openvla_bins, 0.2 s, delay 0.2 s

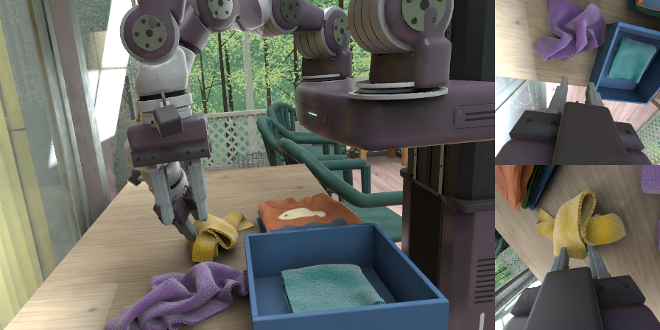R -108 127 798, 26 67 70, -26 75 -62, 38. L -83 61 508, 14 96 26, 99 -14 1, 36. Base. Camera 373, -8 -96 -26

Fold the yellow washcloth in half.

128 129 127 127 128 129 71 128 128 128 128 128 128 97 128 128 128
